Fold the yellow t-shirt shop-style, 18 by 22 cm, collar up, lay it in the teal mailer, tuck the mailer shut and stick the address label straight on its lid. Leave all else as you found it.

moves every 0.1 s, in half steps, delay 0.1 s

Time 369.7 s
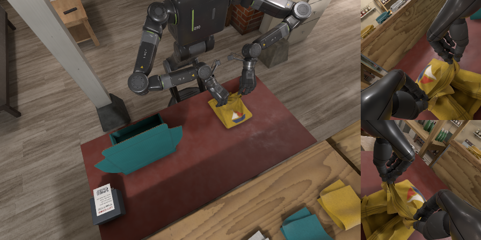C561 R545709393507600503578496437000t516538625i522553626m504551625r488547622l472549609e445664389 L574709407493600496498504600000t515460624i522450626m503452625r487454622l472452609e641647477

hold
hold
hold
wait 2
R500498500e501492496 L500498500
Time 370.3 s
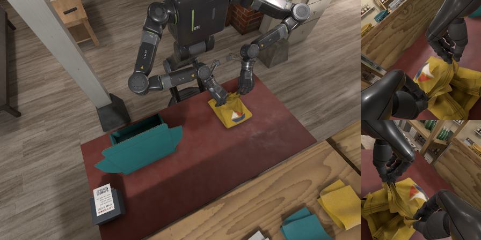C561 R545710394507600504578497437000t516538625i522553626m504551625r488547622l472549609e445664389 L574710408494600496498504600000t515460624i522450626m503452625r487454622l472452609e641647477

hold
L500498500
hold
hold
R492508510 L494508511502500501500
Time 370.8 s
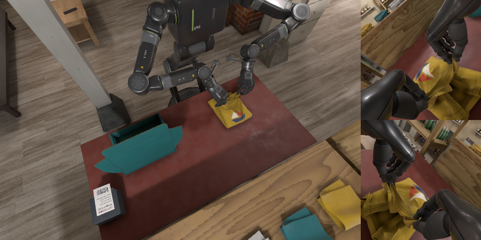C561 R545710394507600504578497437000t516538625i522553626m504551625r488547622l472549609e445663389 L574710408494600496498504600000t515460624i522450626m503452625r487454622l472452609e641647477

R487518521499500502500 L489518522
R483528532501500503500 L483526532504500501500
R482528534501500503500 L482528534
R481530538503498503500 L481530538504500499500
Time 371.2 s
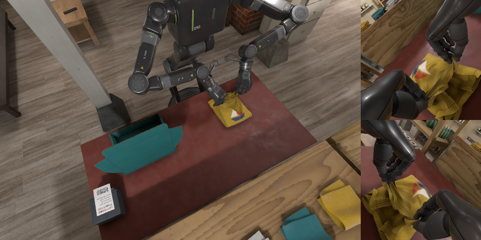C561 R542715398506600504578498437000t516538625i522553626m504551625r488547622l472549609e444666391 L571715412493600498498502600000t515460624i522450626m503452625r487454622l472452609e641650478

R481528538503498503500 L479530539e495520503
R481528540504500506500 L479526539504502499500
R481526538504500506500 L479526537506502500500
R482524536504500506500 L482522534508500501500
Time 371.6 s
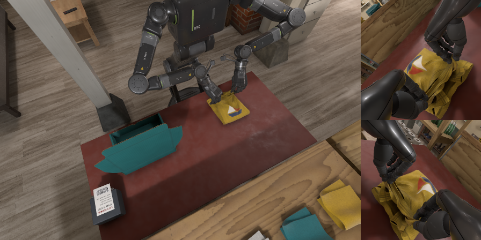C561 R539720406503600507578502437000t516538625i522553626m504551625r488547622l472549609e442669393 L567720420493600501498499600000t515460624i522450626m503452625r487454622l472452609e640654479

R485520533504500506500 L486520531508500501500
R489512522 L491512522
hold
hold
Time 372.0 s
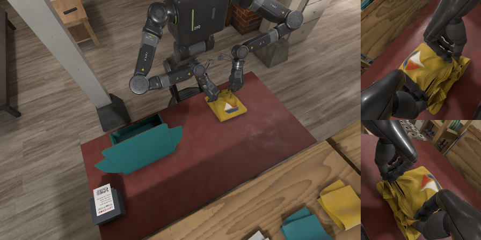C561 R537723410501600509578505437000t516538625i522553626m504551625r488547622l472549609e442671395 L565723424493600505498495600000t515460624i522450626m503452625r487454622l472452609e639656479

hold
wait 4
R504478493498500499500 L502478492498500499500
R508458484497500497500e504478482 L508458484496500499500
R512442477496500494500 L513442475494500500500
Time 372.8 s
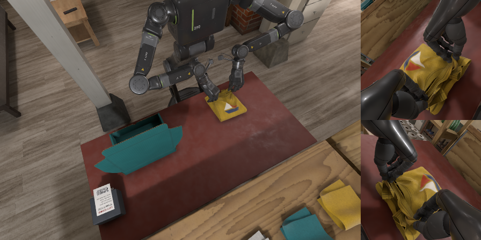C561 R537721409501600508578504437000t516538625i522553626m504551625r488547622l472549609e442671394 L566721423493600504498496600000t515460624i522450626m503452625r487454622l472452609e639656479

R513442473496500494500 L515442473494500500500e512462496
R514442469497500495500 L514440469494500500500e510460495
R518440464497500495500 L516440465494500500500e508462494
R519440460496500494500 L519440460494498500500e508462494
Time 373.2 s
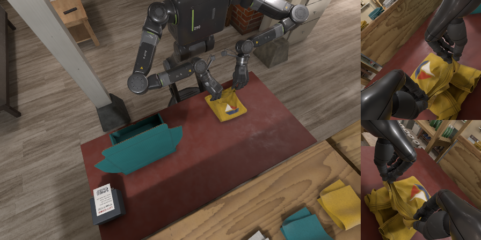C561 R540709402505600505578500437000t516538625i522553626m504551625r488547622l472549609e443664390 L569709417493600499498501600000t515460624i522450626m503452625r487454622l472452609e641647478

R521440456 L523440457494498500500e508460494
R524438451495500496500 L524438451494500500500
R526438445496500494500 L526438447494500500500
R527444444496502494500 L529444444494500500500
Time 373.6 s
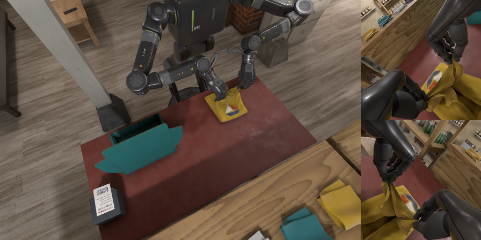C561 R545697393508600502578495437000t516539625i522553626m504551625r488547622l472549609e446658386 L573697407493600495498505600000t515460624i522450626m503452625r487454622l472452609e643640477

R528448440496502494500 L529448442492500499500
R530452440496500494500 L531452438492500499500
R531454437496500494500 L531454437492500499500
R531458437496500494500e517474487 L532460435494498500500e495474484
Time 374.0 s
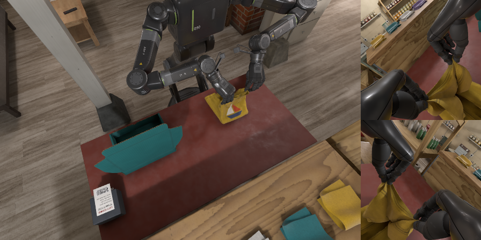C561 R551688381511599500577491437000t516539625i522553626m504551625r488547622l472549609e449654383 L579688395493599491498509600000t515460624i522450626m503452625r487454622l472452609e643635476

R530464434496500494500 L532464435494498500500
R529474436496500494500 L531472438494500500500
R529480438496502494500 L530478440492500499500
R529486444496502494500 L529488444
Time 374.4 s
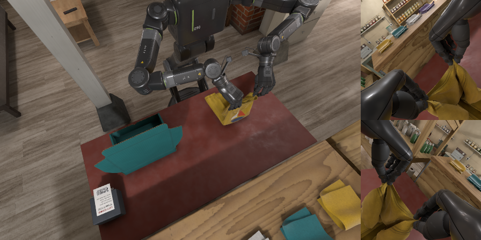C561 R556683370514599498577488437000t516539625i522553626m504551625r488547622l472549609e451651382 L585683384493599488497512599000t515460624i522450626m503452624r487454622l472452609e642632473

R526490445496502494500 L529492444494500500500
R526494445496500494500 L526494445494500500500e491498482
R523496449 L524496451494498500500e491496482
R515498467 L515496467
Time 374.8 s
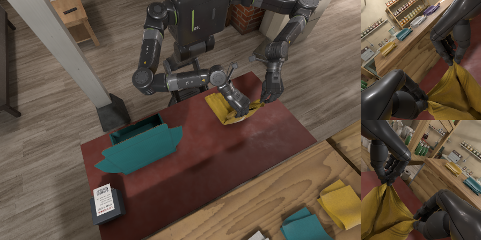C561 R562682357517598495576483437000t516539625i522553626m504551625r488547622l472549609e457650381 L591682372493598483497516599000t515460624i522450626m503452624r487454622l472452609e639632468

R506498487498500499500 L508498488
L500496500
L499496504498500499500
hold
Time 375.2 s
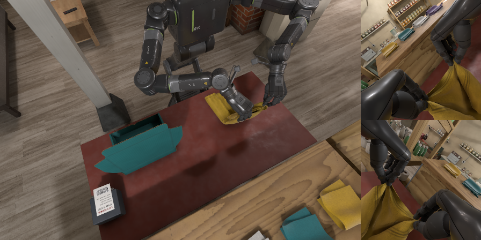C561 R563682356518598495576483437000t516539625i522553626m504551625r488547622l472549609e458650381 L592682370493598483497517598000t515460624i522450626m503452624r487454622l472452609e639632468

hold
hold
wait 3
R489496520 L490496518503500499500
R480494536501500503500 L480494536
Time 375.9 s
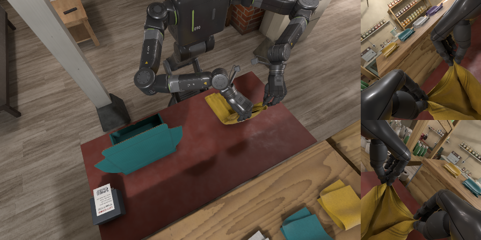C561 R563682356518598495576483437000t516539625i522553626m504551625r488547622l472549609e457650381 L592682370493598482497517598000t515460624i522450626m503452624r487454622l472452609e639632468

R474494548503500503500 L474494548504500499500
R473494550505500504500e480492502 L473494550506500502500
R475496551504500506500 L476496549506500500500
R476498549 L474498548506502500500
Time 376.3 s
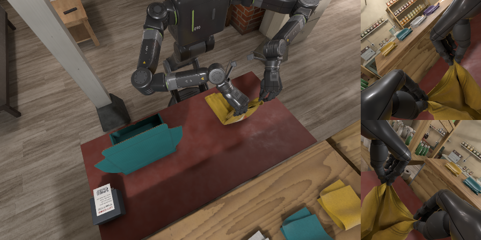C561 R559681363516599496576485437000t516539625i522553626m504551625r488547622l472549609e454650381 L588681377494599485497515599000t515460624i522450626m503452624r487454622l472452609e640631470

R474506553503498505500 L472506552506502500500
R472514554504498506500 L474514555506500500500
R473524556506498506500 L471524556506500500500
R475532557504500506500 L471534556508500501500e505512510
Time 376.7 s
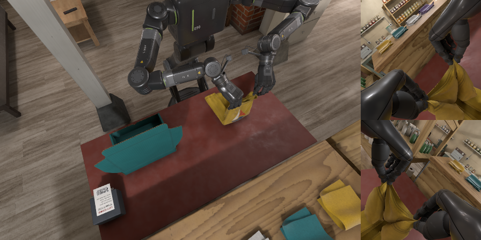C561 R554683374512599499577489437000t516539625i522553626m504551625r488547622l472549609e450651382 L582683388494599489497511599000t515460624i522450626m503452624r487454622l472452609e642632473

R474540553504500506500 L474540555e503514509
R475542551 L475542551506500500500
R476544549503500503500 L476544549
R478546548503500503500 L476548547506502500500
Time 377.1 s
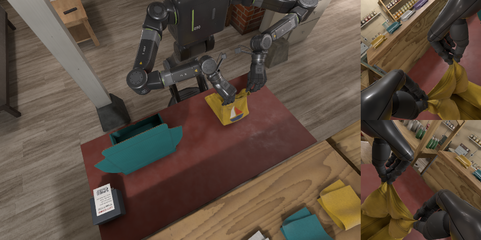C561 R549691384510600501577493437000t516539625i522553626m504551625r488547622l472549609e447655384 L578691398493600493497506600000t515460624i522450626m503452624r487454622l472452609e642636475

R479548544503500505500 L479548544
R480548542503498505500e488520511 L481548540504500499500
R481546538503498503500e488518511 L481546538504500499500
R482544534503500503500e489520513 L482544536
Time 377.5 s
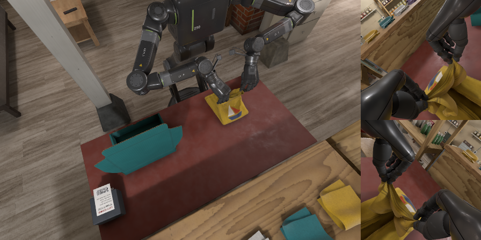C561 R545700392507600503578496437000t516539625i522553626m504551625r488547622l472549609e445660387 L574700406494600496498504600000t515460624i522450626m503452624r487454622l472452609e642642476

R483544532e491522514 L483544532504500501500
R486542531501500503500 L484544530504500501500
R486542531503500503500 L486542529
R487538525 L487536525503500499500
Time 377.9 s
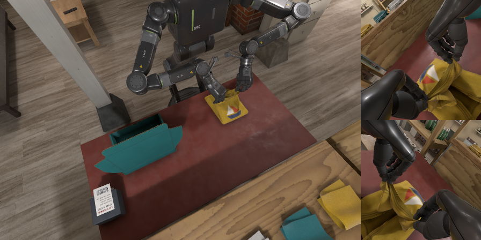C561 R542709398505600505578499437000t516539625i522553626m504551625r488547622l472549609e443664389 L571709412493600499498501600000t515460624i522450626m503452624r487454622l472452609e641648477

R492524518 L492524516503500499500
L496510507
R499500502
hold
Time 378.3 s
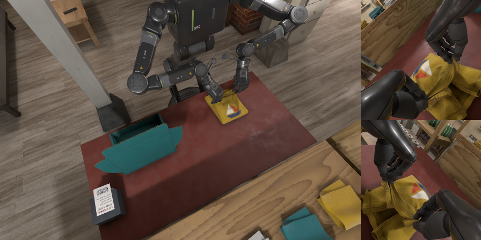C561 R541713401505600505578500437000t516539625i522553626m504551625r488547622l472549609e443666391 L569713415494600500498500600000t515460624i522450626m503452624r487454622l472452609e640650478

hold
hold
R502476492 L502476492
R508452484499500497500 L508452484497500501500e506468494
R511434474497500497500 L513434475496500501500e508458494
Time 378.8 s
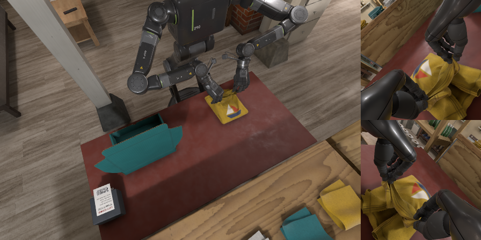C561 R541711400505600505578500437000t516539625i522553626m504551625r488547622l472549609e443664390 L569711414493600500498500600000t515460624i522450626m503452624r487454622l472452609e641648477

R512430470497500497500 L513432473496500501500e508454494
R515426467497500497500 L515426467496500501500
R518426464497500497500 L516426463494500500500
R519430462497500497500 L519428462
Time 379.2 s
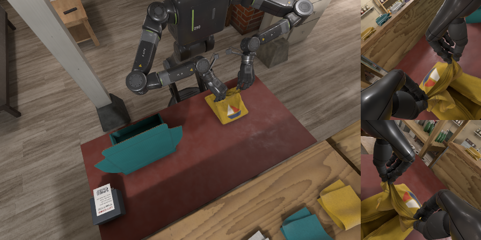C561 R543700395507600504578497437000t516539625i522553626m504551625r488547622l472549609e444659387 L572700409493600497498503600000t515460624i522450626m503452624r487454622l472452609e642641476

R519432460497500497500 L519434462496500499500
R519438462497500497500e514464483 L519438462496500499500
R515448467 L517448468496500499500
R502472492500500500500 L504470493500500500500
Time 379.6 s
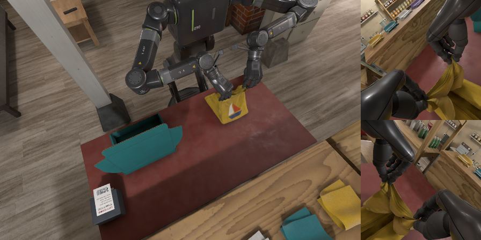C561 R548686386509600501577494437000t516539625i522553626m504551625r488547622l472549609e448651383 L576686400493600494498506600000t515460624i522450626m503452624r487454622l472452609e643633475

R489494520503500503500 L491496520
R481512540 L481514540506500500500e498502499
R479518544504500506500 L477518543506500500500e500502500
R479522544504500506500 L478520541508500501500
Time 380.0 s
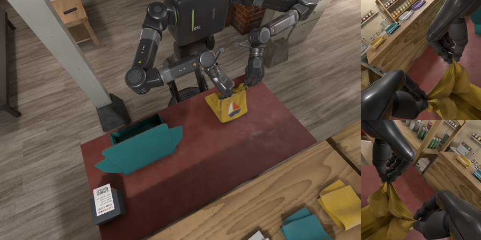C561 R546685389508600503578496437000t516539625i522553626m504551625r488547622l472549609e447652383 L575685404493600496498504600000t515460624i522450626m503452624r487454622l472452609e643632475

R480524542504500506500 L478524541508500501500
R480530542504498506500 L480530542506500500500
R480534542504498506500 L479534544506500500500
R479540544 L479542544
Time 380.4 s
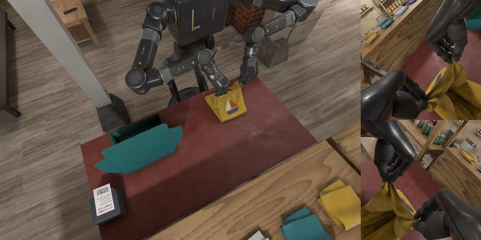C561 R542690396504600506578500437000t516539625i522553626m504551625r488547622l472549609e447654384 L571690410493600500498500600000t515460624i522450626m503452624r487454622l472452609e642634475

R480544542503500503500 L478544541504500499500
R481550540503500505500 L479550537504502499500
R483550532503500505500e494524511 L482550534506502500500e495528496
R486552529503500503500e494522513 L486552529e494528500
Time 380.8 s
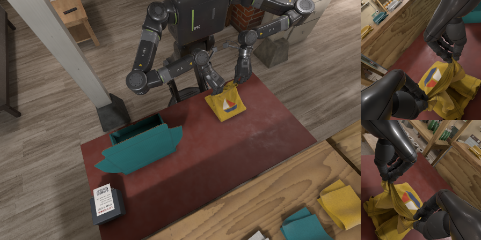C561 R538699405501600508578504438000t516539625i522553626m504551625r488547622l472549609e445660387 L567700419493600504499496600000t515460624i522450626m503452624r487454622l472452609e641642475

R488554523 L489554526
R491554520501500503500 L491554520502500501500
R490554518 L492552516
R493550515 L494550513502500501500
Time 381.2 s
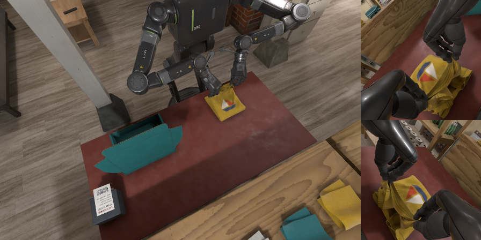C561 R536710409499600509578506438000t516539625i522553626m504551625r488547622l472549609e444665390 L565710423493600506499494600000t515460624i522450626m503452624r487454622l472452609e640649476

R494548511502500501500 L494548511
R496546507 L495546509e492524499
R498542508 L496542507
R498528506 L499528504
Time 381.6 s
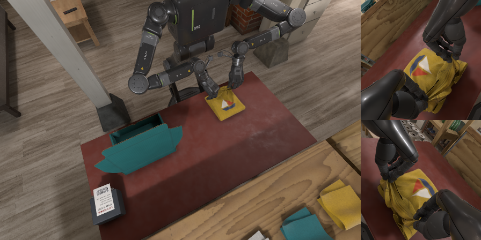C561 R535718411499599510578507438000t516539625i522553626m504551625r488547622l472549609e442668392 L564718425493600507499493600000t515460624i522450626m503452624r487454622l472452609e639653477

hold
hold
hold
hold
hold
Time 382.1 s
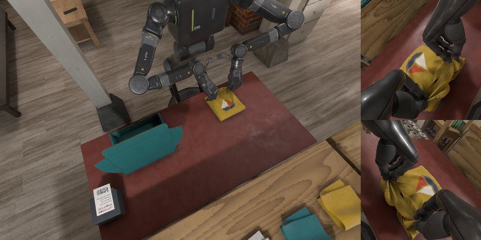C561 R535722412499599510578507438000t516539625i522553626m504551625r488547622l472549609e442670394 L564722426493600506499493600000t515460624i522450626m503452624r487454622l472452609e639655477

R496502507 L495502509503500499500
R491504514 L491504516
R489506522501500503500 L489506522
R489506522 L489506520502500501500
R495504515 L493504515
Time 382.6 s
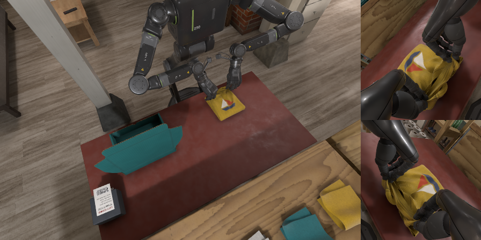C561 R534723414498599511578508438000t516539625i522553626m504551625r488547622l472549609e442671395 L562723428493599508499492600000t515460624i522450626m503452624r487454622l472452609e638656477

hold
hold
hold
hold
hold
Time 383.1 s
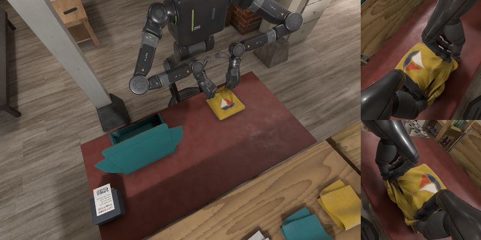C561 R533723416498599511578508438000t516539625i522553626m504551625r488547622l472549609e441672395 L562724430493599508499492600000t515460624i522450626m503452624r487454622l472452609e638657477

hold
R496500505502498501500t504532484i497480491m500492496r499503500l500502500e499494497 L500500506t504469484i497518491m501506496r500497500l500498500
R492500510t501513494i498496498m500505499r499511501l498510501e499494497 L499500510502502501500t502488494i499502498m501493500r499489501l498490502
R490500511501498503500t500487500i499516500m500521501r499526501l498522501 L497500516t500513500i500481502m501476503r498474501l498478502
R492500512t499476501i500521500m500525501r500527500l501528500 L495500515503502499500t500525501i500475500m501473502r499472500l500475500
R492500512t500472500i500524498m500521500l502521499 L495500515t500530501i499475499m501479500r501480499
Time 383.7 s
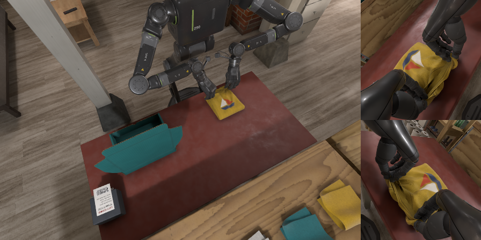C561 R532724417497599511578510439010t515536624i521560626m504562625r487563623l470563611e441671395 L561724432493599509500491600007t515462623i522441627m504438626r486437623l470437611e638657478

R492500512502498501500t500483500r501509499l502510499 L494500513502502501500t500518500i499486498m500489498
R490500511t500495499i500510498r501504499l501504499 L496500513502502501500t500506500i499495499m500496499r501497499l501493499
R492498512501498503500t500501500i500506499m500501500 L496500513502502501500
R491500514501498503500r500501500 L496500513t500499500r500499500
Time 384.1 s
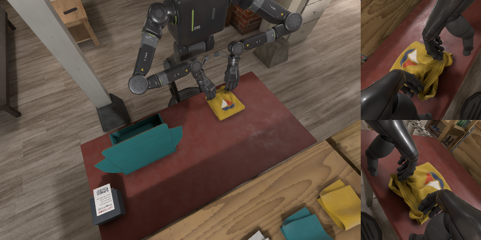C561 R530724419496599512579510440050t515514624i521580624m504578625r488577621l472579609e440671395 L560724434493599511501490599048t515485624i521422625m504422625r487423622l472422610e638658478

R494500513i500499500 L496498513502502501500
R492500512502498501500i500496501 L498498514
R492496512501496503500i500495501 L498496514503504499500
R491480510501492504500i500496501 L498482514503508497500
